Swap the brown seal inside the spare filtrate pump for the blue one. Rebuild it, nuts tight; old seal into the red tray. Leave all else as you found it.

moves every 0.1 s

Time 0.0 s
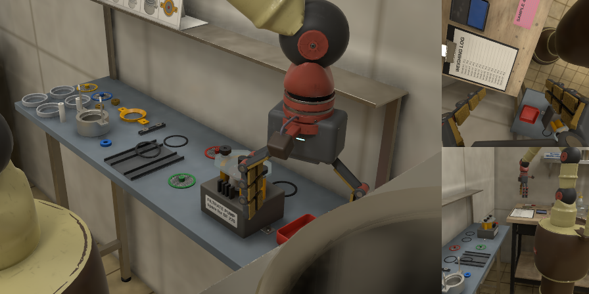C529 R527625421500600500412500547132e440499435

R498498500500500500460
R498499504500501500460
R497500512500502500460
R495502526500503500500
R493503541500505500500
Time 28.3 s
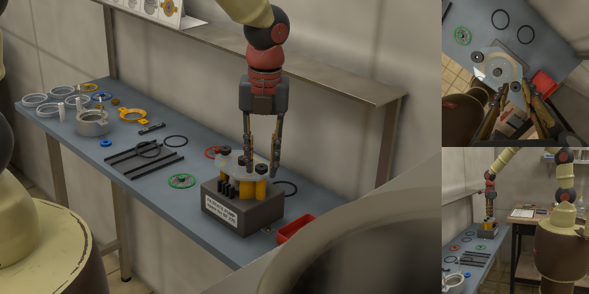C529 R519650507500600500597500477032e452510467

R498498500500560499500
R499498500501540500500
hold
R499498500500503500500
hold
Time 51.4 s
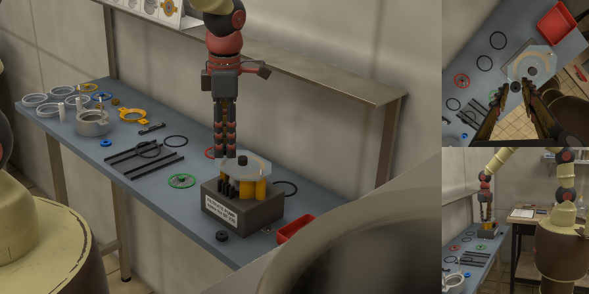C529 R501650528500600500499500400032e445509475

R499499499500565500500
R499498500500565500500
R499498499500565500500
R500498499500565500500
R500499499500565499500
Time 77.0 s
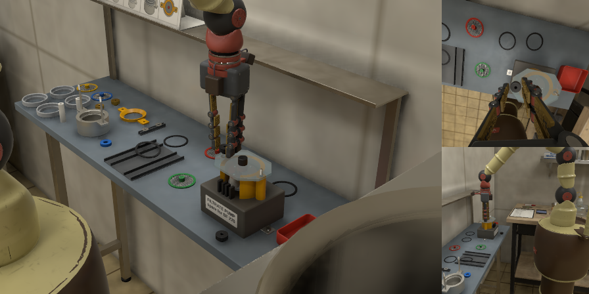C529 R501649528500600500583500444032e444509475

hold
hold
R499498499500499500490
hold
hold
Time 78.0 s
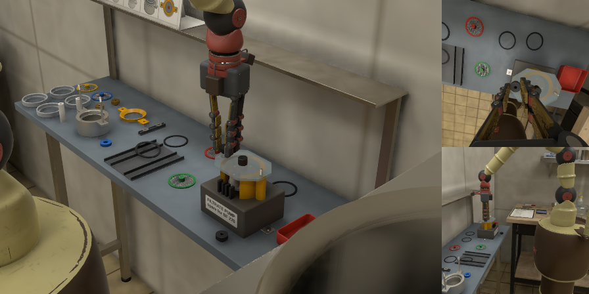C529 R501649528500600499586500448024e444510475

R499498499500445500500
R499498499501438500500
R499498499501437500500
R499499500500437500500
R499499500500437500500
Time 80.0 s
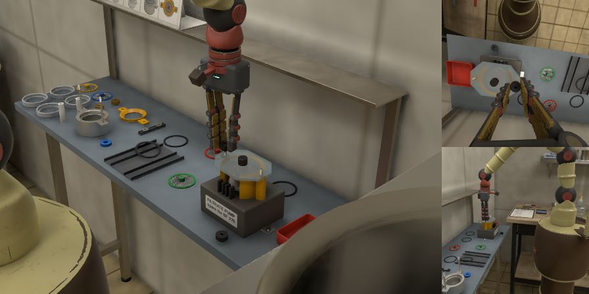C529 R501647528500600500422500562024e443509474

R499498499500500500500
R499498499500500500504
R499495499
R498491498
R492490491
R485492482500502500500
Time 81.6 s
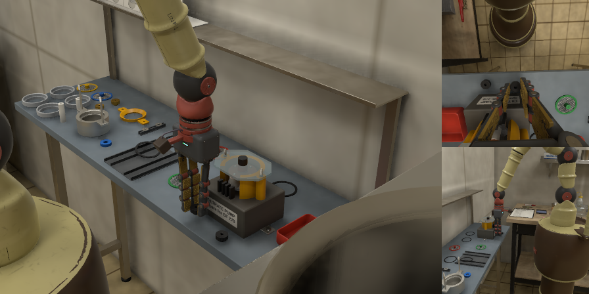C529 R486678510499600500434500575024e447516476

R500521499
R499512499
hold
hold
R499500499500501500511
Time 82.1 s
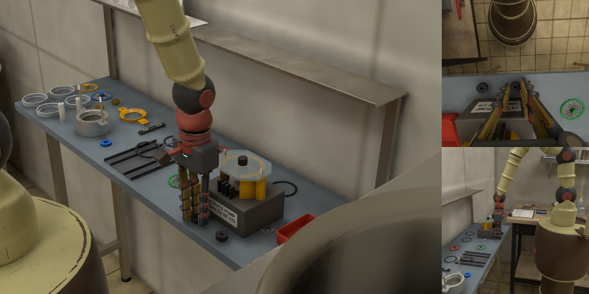C529 R487682510500600500434500575024e450520478

hold
R499500499500500500500
hold
hold
hold
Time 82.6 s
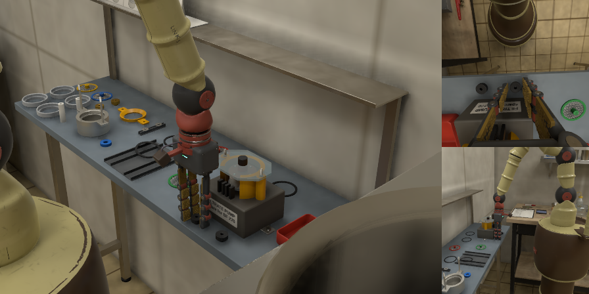C529 R486683510500600500434500576035e450520478

hold
R499493499
R499485500
R500471500
R501458500
R503448500
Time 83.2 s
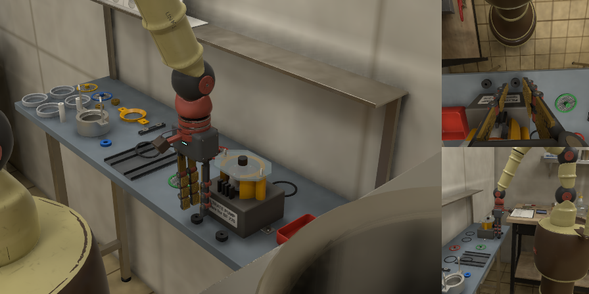C529 R487673510500600500434500575035e445514474

R505444501
R510445503
R515449505
R521459506
R526470508
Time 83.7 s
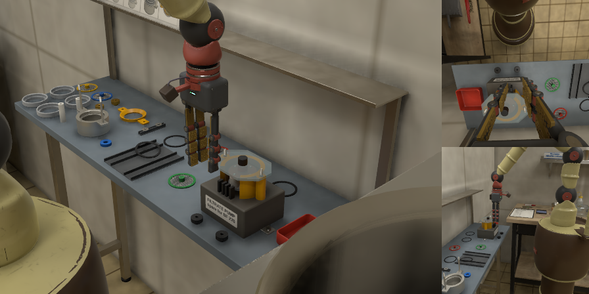C529 R492648512501600500434500575035e436504464

R535484510
R540494512
R536505510
R526512508
R513515503
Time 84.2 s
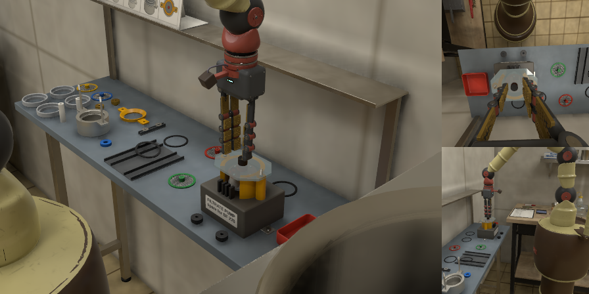C529 R510647518499600500434500575035e446508470

R504512501
R498507499
hold
hold
hold
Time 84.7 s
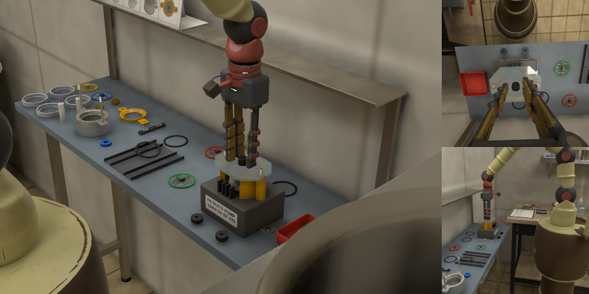C529 R511650518500600500434500575035e448510471

hold
R499498499500500500478
hold
hold
hold
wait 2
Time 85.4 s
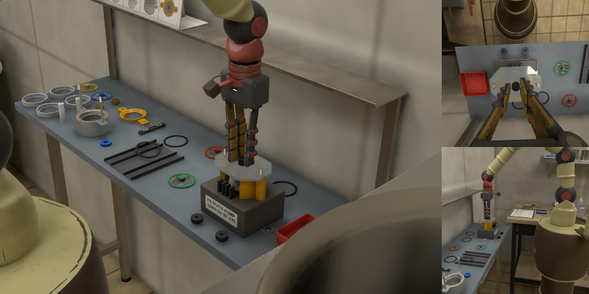C529 R511650518500600500434500575023e448510471

hold
hold
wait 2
R499497500
R498493500
R498487500
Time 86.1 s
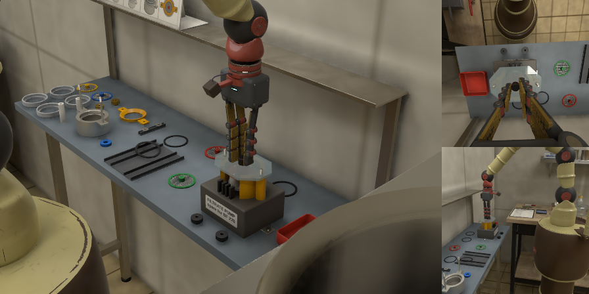C529 R511650518500600500434500575018e448510471

R499481499
R500479493
R503481483
R506487469
R511493455
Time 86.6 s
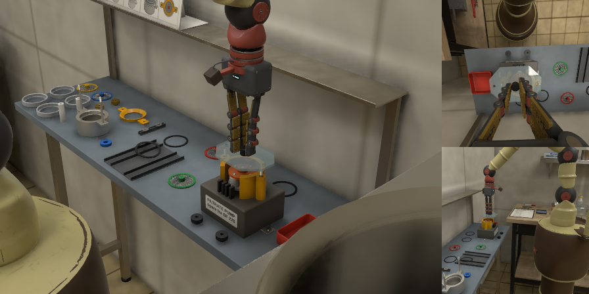C529 R512642512500600500434500575018e444506465

R513500446
R513505443
R512513447
R511523453
R509534461
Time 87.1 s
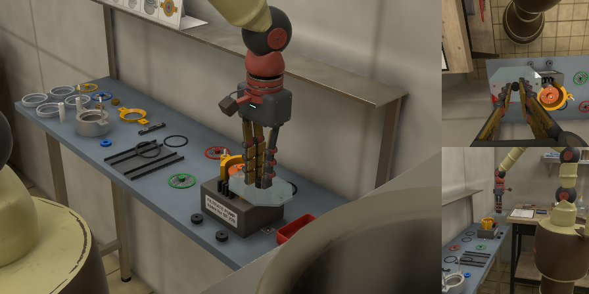C529 R519647486500600501435499576018e447506456

R507544469
R504551478
R502555485
R501551491
R500543495
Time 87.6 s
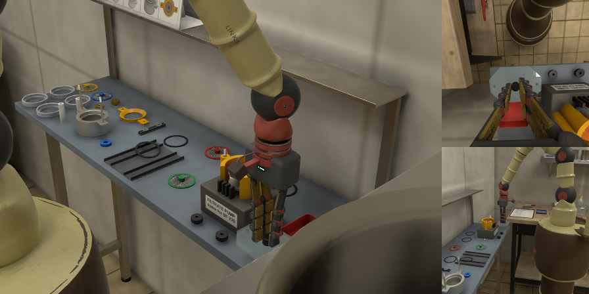C529 R521672476499600500435499576018e463517457

R499530498
R499517500
R499507500
hold
hold
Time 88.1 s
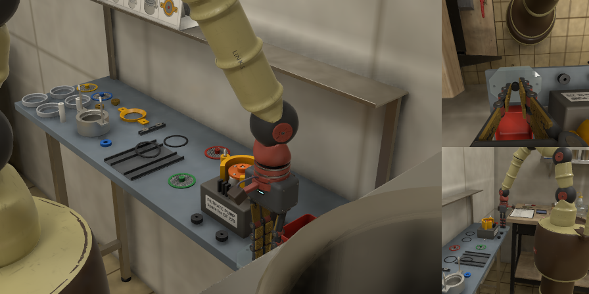C529 R522681475500600500434500576018e468522459

R498500500500501500540
R498500500500501500540
R498500500500501500540
R498500500500501500540
R499499500500500500540
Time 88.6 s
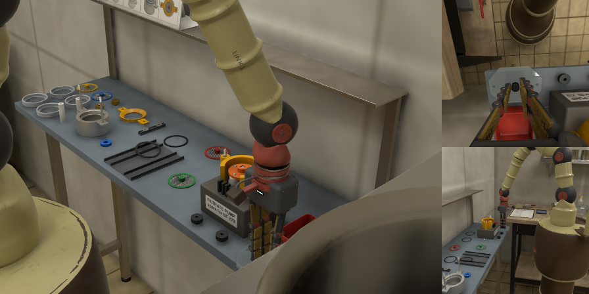C529 R521681475500600500435500576026e468523459

R499497500500500500540
R499493499500500500540
R498486499500501500540
R498472501500502499540
R498459504500505499540
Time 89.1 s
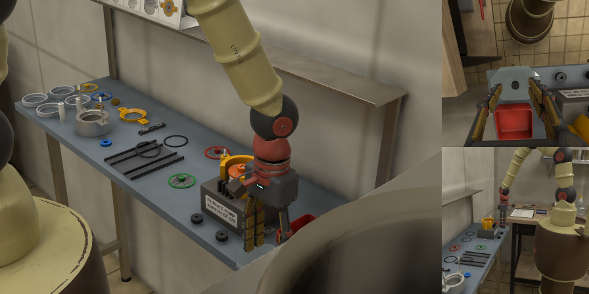C529 R521676475500600500436500577069e465519458

R497449510500510500539
R494446516500514501500
R493448525500517501500
R491453533500518500500
R488461541500518501500
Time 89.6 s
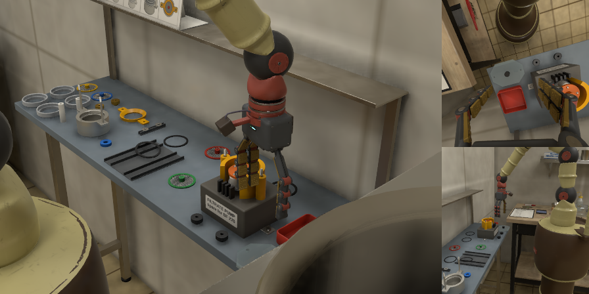C529 R519654483501600500453500588108e450508457

R487468547500517501500
R486477552500517501500
R486486553501517500500
R486500548501517500500
R489513540501516500500
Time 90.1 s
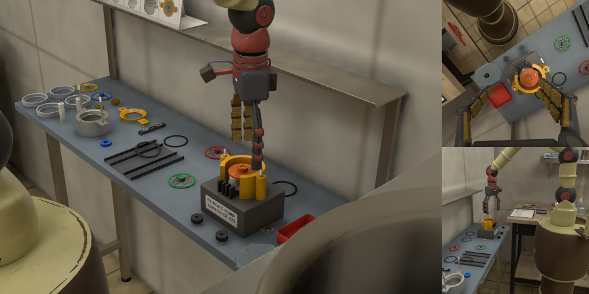C529 R513643510501600499485501599108e445506465

R491528527501513501500
R495537516501509501500
R497533506
R499523501
R500512500
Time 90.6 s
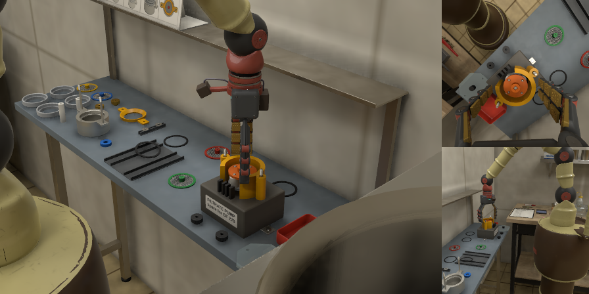C529 R511657518500600499498501600108e451513474

R498507499501500499500
R498503500
hold
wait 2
R499498499500500500480
hold
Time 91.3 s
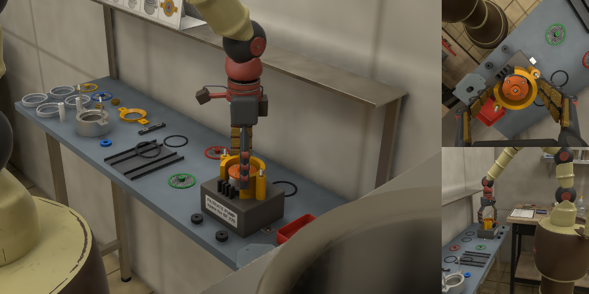C529 R510659518500600500498500600108e452514474

hold
hold
hold
hold
hold
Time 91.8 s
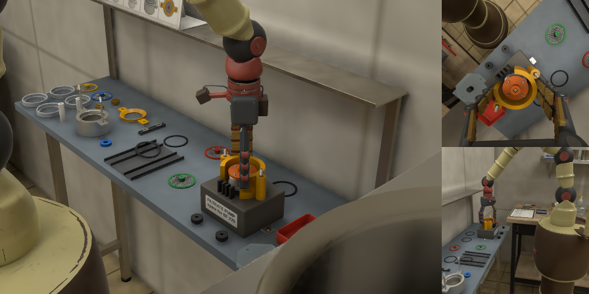C529 R511659518500600500499500600092e452514474

R499499499
R499494499
R499485499
R499474500
R499465499
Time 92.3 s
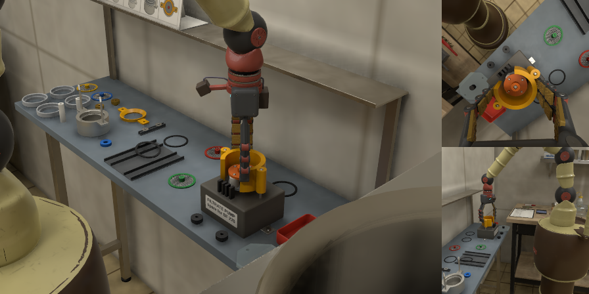C529 R511654518500600500498500600092e450512473

R498460499
R499459499
R500464494
R502470485
R506480471
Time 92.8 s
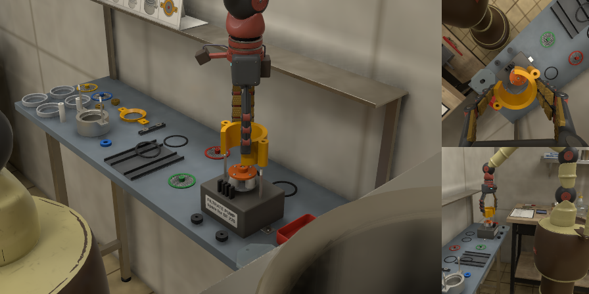C529 R511637514500600500498500600092e443505466

R511492456
R513503446
R514511442
R513519445
R511528450
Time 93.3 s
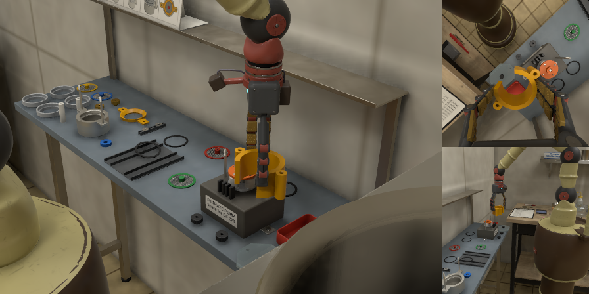C529 R517641491500600501498499600092e444504457

R509538458
R507546467
R504552477
R502554486
R501546494
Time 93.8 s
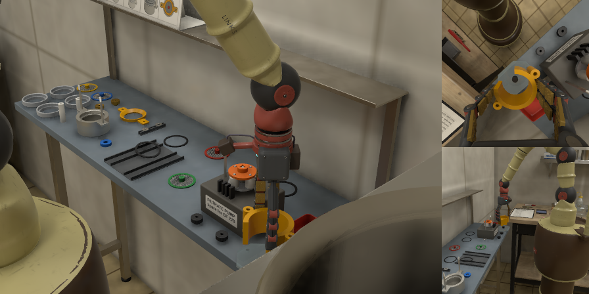C529 R521667475499600500499500600092e458513456

R499533498
R498519500
R498510500
R498504500
R499500500
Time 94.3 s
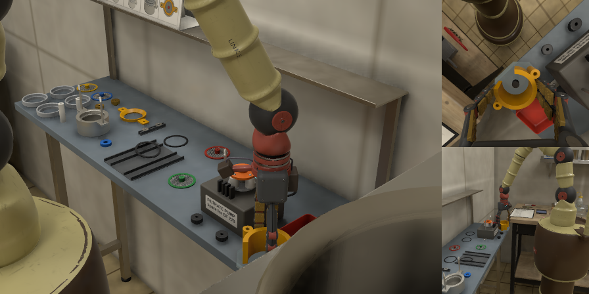C529 R521675475500600500499500600092e465519458

hold
hold
R499497500
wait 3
R499499499500500500516
hold
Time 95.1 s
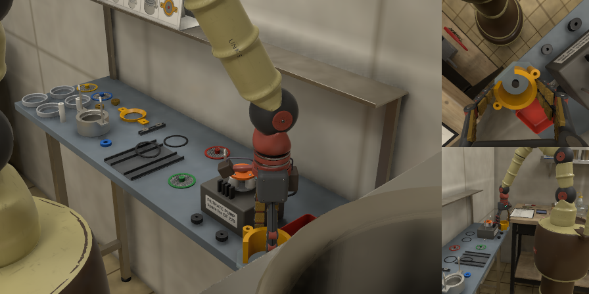C529 R521675475500600500498500600092e465519458

hold
hold
hold
R498498500
hold
